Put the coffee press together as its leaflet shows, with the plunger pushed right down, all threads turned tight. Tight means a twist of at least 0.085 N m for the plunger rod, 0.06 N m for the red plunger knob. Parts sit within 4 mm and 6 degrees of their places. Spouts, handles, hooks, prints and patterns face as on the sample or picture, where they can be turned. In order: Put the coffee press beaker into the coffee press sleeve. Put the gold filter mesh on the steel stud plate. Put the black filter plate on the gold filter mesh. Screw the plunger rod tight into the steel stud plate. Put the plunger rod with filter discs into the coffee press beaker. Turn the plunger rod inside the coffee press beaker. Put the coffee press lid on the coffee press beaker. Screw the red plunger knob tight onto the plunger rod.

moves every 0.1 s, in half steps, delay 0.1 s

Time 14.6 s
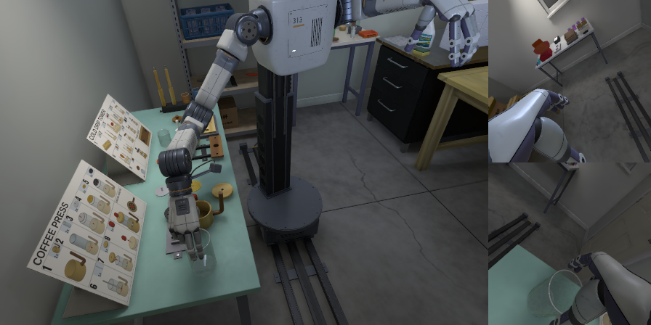C539 R454661368500600500517500401093t515493624i524600625m506601625r490540566l478539560e448623472 L599558409500600500458500591096t515512623i521394624m504394625r487393622l472396602e642539488

R500514500
hold
R500500500
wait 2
Rt500505500i500495500m500495500
hold
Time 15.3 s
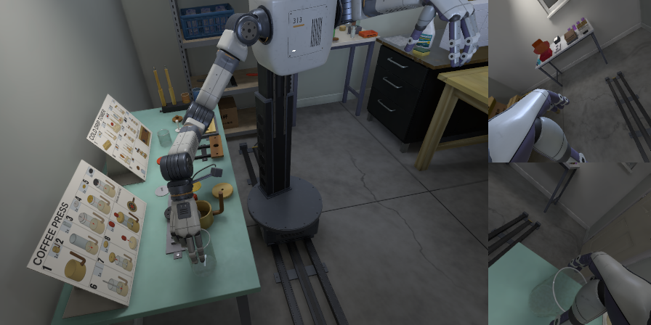C539 R454663368500600500517500401093t515493624i524600625m506601625r490540566l478539560e449624473 L599558409500600500458500591096t515512623i521394624m504394625r487393622l472396602e642539488

Rt500504500i500495500m500495500
Rt500504500i500495500m501495500
Rt500505500i500495500m501495500
Ri500495500m500495500
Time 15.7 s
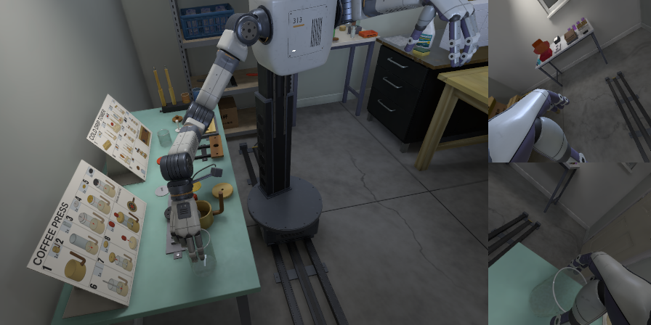C539 R454663368500600500517500401080t515499625i524593625m506595625r490540566l478539560e449624473 L599558409500600500458500591096t515512623i521394624m504394625r487393622l472396602e642539488

Rt500504500i500495500m500495500
Rt500504500i500495500m500495500
Rt500499500i500501500m500495500
Rt500507500i500497500m500497500
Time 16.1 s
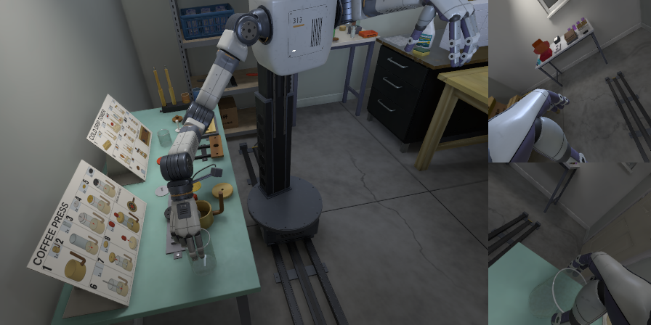C539 R454663368500600500517500401071t515502624i524588625m506589625r490540566l478539560e449624473 L599558409500600500458500591096t515512623i521394624m504394625r487393622l472396602e642539488

Rt501526499i499488500m500490499r500500498l501501498
Rt502543493i498479498m499482496r500500497
R500488500t503548490i498477498m499478495r500500497l501501497
R501466503t503548489i498475497m500476495r500500497
R497438515i498474497r500500497l500500498
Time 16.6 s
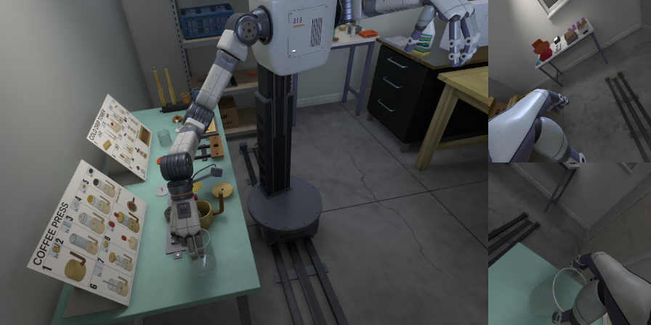C539 R454663368500600500517500401067t515505625i524587625m506588625r490540564l479540557e448624473 L599558409500600500458500591096t515512623i521394624m504394625r487393622l472396602e642539488

R493420536m500475495r500500497l500500498
R490424563r500500497l500500498
R486446587e470508567
R484470604r500501497l500501498
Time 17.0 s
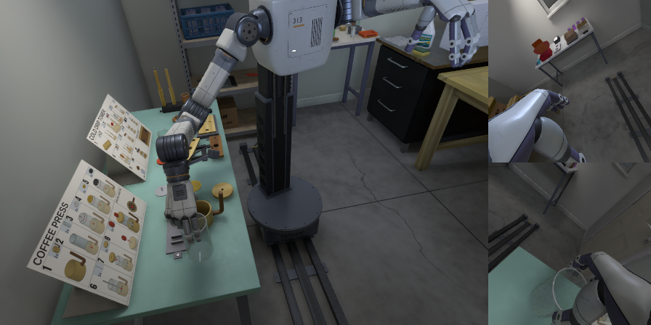C539 R453649374500600500517500401067t515506625i524587625m506588625r490540560l479540555e443622477 L599558408500600500458500591096t515512623i521394624m504394625r487393622l472396602e642539488

R481486612
R481492612
R481494612r500501499l500501498
R484494600
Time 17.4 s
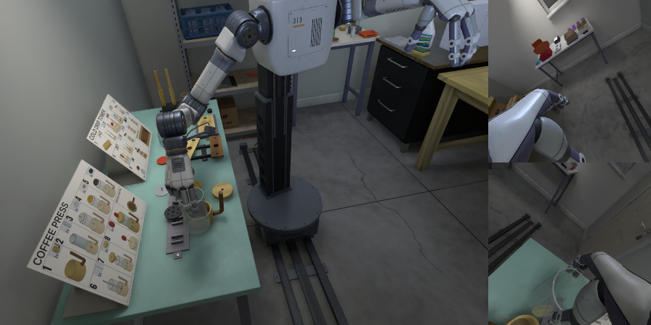C539 R449645395500600499517499401067t515506625i524587625m506588625r490541557l478541553e439626495 L599558409500600500458500591096t515512623i521394624m504394625r487393622l472396602e642539488

R486496579
R490498551r499501499
R495500526
hold
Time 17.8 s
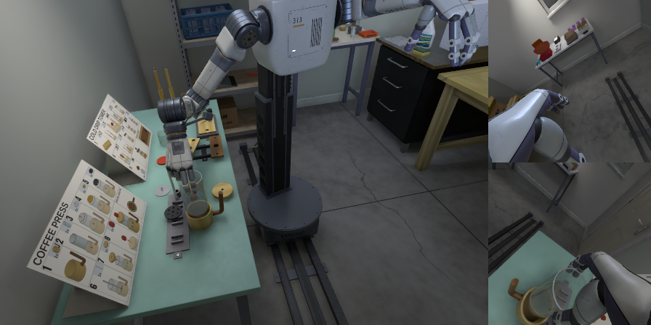C539 R447644412500600499517500401067t515506625i524587625m506588625r490542557l478542551e440627510 L599558409500600500458500591096t515512623i521394624m504394625r487393622l472396602e642539488

hold
hold
R501516498
R501532498
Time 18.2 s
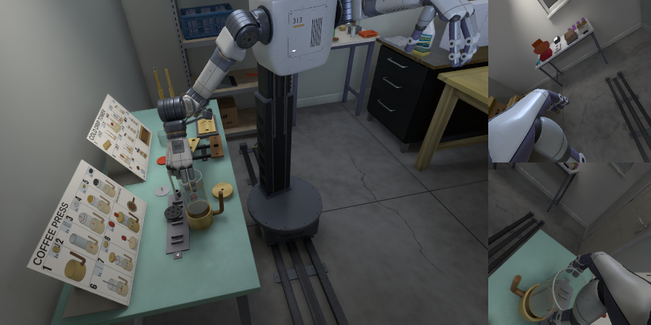C539 R447644412500600500517500401067t515506625i524587625m506588625r490542556l478542551e440627511 L599558409500600500458500591096t515512623i521394624m504394625r487393622l472396602e642539488

R500538500
R498532499
R500528500
R500528500
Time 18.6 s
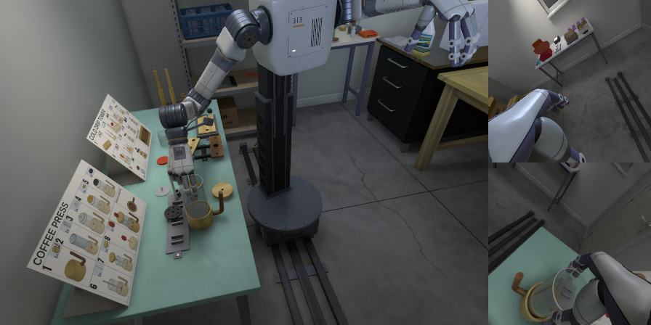C539 R447650412500600500517500401067t515505625i524587625m506588625r490542556l478542551e441628513 L599558409500600500458500591096t515512623i521394624m504394625r487393622l472396602e642539488

R500536500
R497540498
R497538498
R498538499
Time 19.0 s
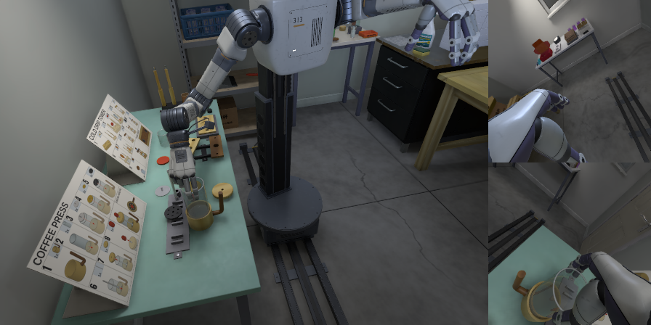C539 R447653412500600500517500401067t515505625i524587625m506588625r490542556l478542551e442629513 L599558409500600500458500591096t515512623i521394624m504394625r487393622l472396602e642539488

R500536500
R500536500
R498536499
R499536497
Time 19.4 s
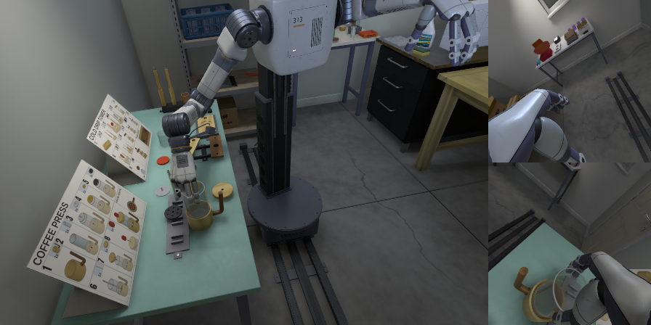C539 R447658412500600500517500401067t515505624i524587625m506587625r490542556l478542551e444630514 L600558409500600500458500591096t515512623i521394624m504394625r487393622l472396602e642539488

R499536497
R498534499
R500534500
R499534502
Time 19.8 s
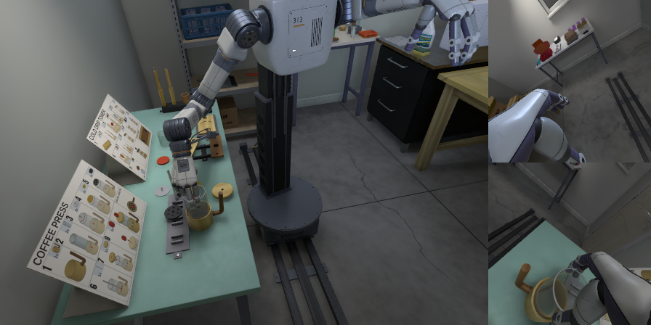C539 R447661412500600499517499401067t515505624i524586625m506587625r490542556l478542551e445631515 L600558409500600500458500591096t515512623i521394624m504394625r487393622l472396602e642539488

hold
R497530501
R497520501
R497510501
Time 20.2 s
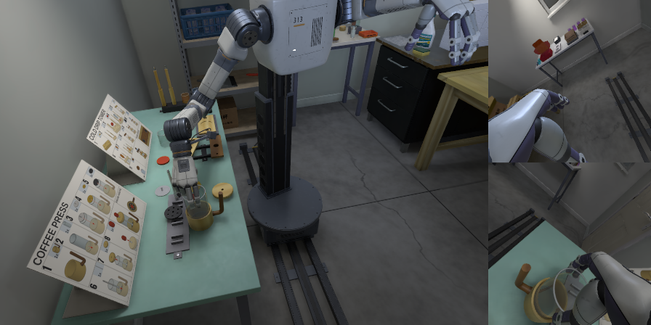C539 R447662412499600499517499401067t515504624i524586625m506587625r490542556l478542551e445631515 L600557410500600500458500591096t515512623i521394624m504394625r487393622l472396602e642539488

R497508501
hold
hold
hold
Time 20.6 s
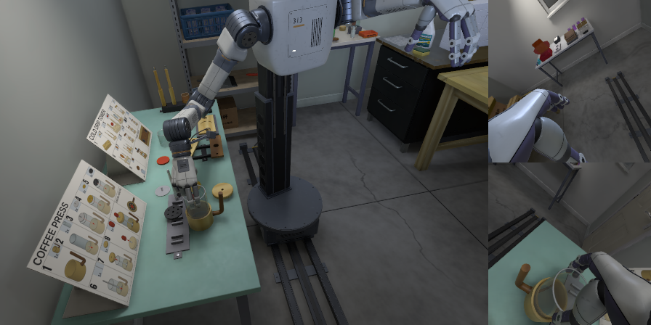C539 R447661412500600500517500401067t515505624i524586625m506587625r490542556l478542551e444631515 L599558409500600500458500591096t515512623i521394624m504394625r487393622l472396602e642539488

hold
R500506500t501526498i499488499m500488498
R499502502t500501500i500500501m500499500
R499500502t500498500i500502500m500502500
R499498502t500496500i500504500m500504500e506502499
R500480500t500490499i500509499m500510500r500499502l500499501
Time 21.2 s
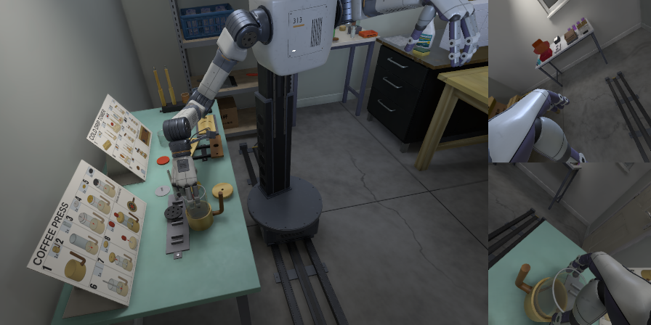C539 R447661412500600500517500401071t515502624i524588626m506589625r490542556l478542551e444630515 L599558409500600500458500591096t515512623i521394624m504394625r487393622l472396602e642539488

R500460500t500489499i499511500m500513500r501497503l501497503
R500450500t500494500m500507500r500499506l501498505
R500458500i500503500r500499504
R500474500t500502501r500500503l500500502
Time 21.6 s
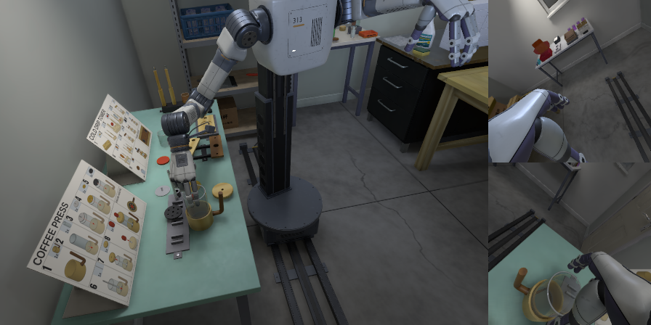C539 R447655412500600500517500401094t515492624i524600625m506601625r490540560l479539554e443630514 L599558409500600500458500591096t515512623i521394624m504394625r487393622l472396602e642539488

Ri500499500m500499500r500500502l500500502
Rr500500502
Rr500500502
Rr500500502l501500502
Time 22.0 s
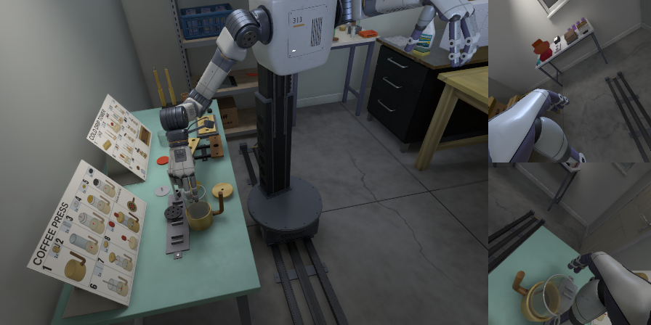C539 R447652412500600500517500401091t515494625i524599625m506600625r490540564l478539557e442629513 L599558409500600500458500591096t515512623i521394624m504394625r487393622l472396602e642539488

Rm500499500
Rt500499500i498502500m499486499
Rt500497499i494504499m499458484
Rt500495499i493505499m500449461r500500501
Rt500495499i494504499m501464455
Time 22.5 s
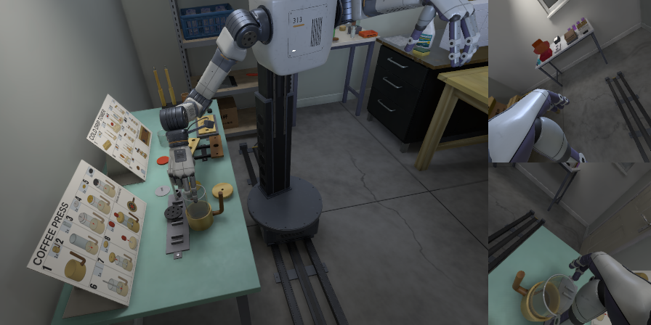C539 R447652412500600500517500401078t515492624i520603625m505568616r490540565l479539559e442629513 L599558409500600500458500591096t515512623i521394624m504394625r487393622l472396602e642539488

Rm501486468l500500501
hold
Rm500499495
hold
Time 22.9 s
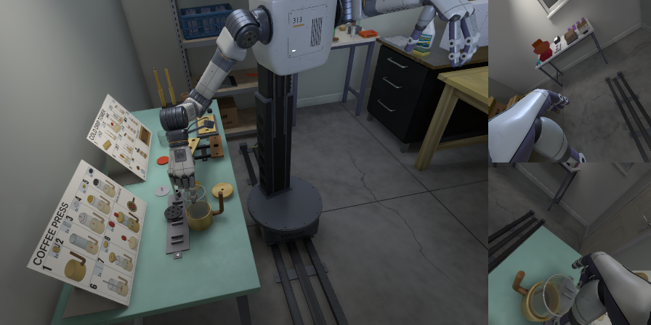C539 R447652412500600500517500401072t515488623i515606624m506544576r490540566l479539560e442629513 L599558409500600500458500591096t515512623i521394624m504394625r487393622l472396602e642539488

hold
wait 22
R497480512t500512502i500488502
R491466528500504500500t500517500i500482498
R482472560498510499500t500515498i500484496
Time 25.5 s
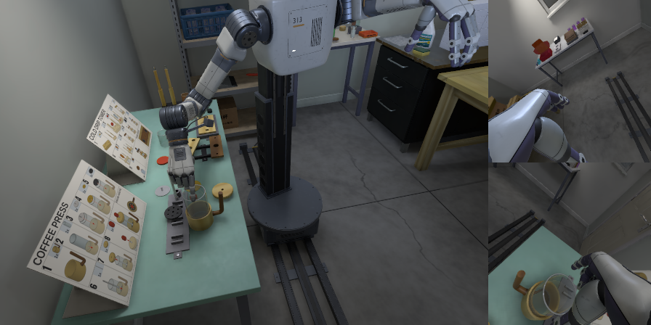C539 R446650413500600500517500401061t515494624i515598625m506543574r490540566l479539560e442629513 L599558408500600500458500591096t515512623i521394624m504394625r487393622l472396602e642539488

R472496589498516499500t500509494i500494496
R467512608500518500500t500504495i499498497
R468516611500516500500t500508502i500492500m500500499r500500499l500500499
R469518609500516500500t500499501i500499498m500500499r499500500l501500500
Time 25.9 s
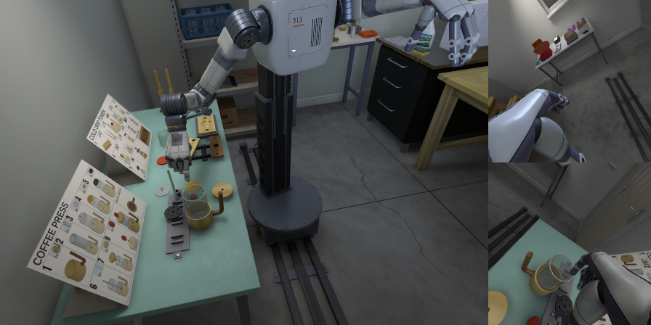C539 R441649431500600499507499400042t515508619i515586620m506543574r490540566l479539560e445628528 L599558409500600500458500591096t515512623i521394624m504394625r487393622l472396602e642539488

R470522604500518500500t499499498m500500501r499500500l501500500e562492603
R468536599500516500500t498498496m500500501r500500501e569492591
R473556588500514500500t500500497r501500500e571492578
R480582563500510500500
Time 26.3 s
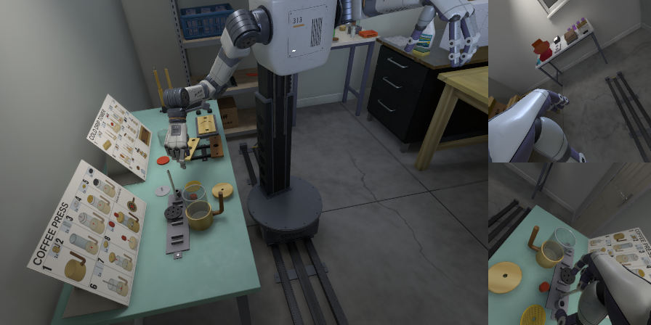C539 R435654451500600498496498400041t514508618i515585619m506543575r490540566l479539560e457627549 L599558409500600500458500591096t515512623i521394624m504394625r487393622l472396602e642539488

R489600538500506500500
R496608514
R499608504e512502503
R500590500e499498502
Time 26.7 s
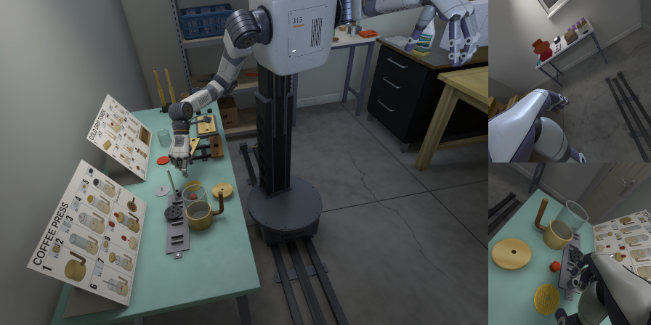C539 R433674458500600498492498400041t515508618i515586619m506543575r491540566l479539560e468627556 L599558409500600500458500591096t515512623i521394624m504394625r487393622l472396602e642539488

R499564502e498500499
R500534500e505504496
Re504502498
hold
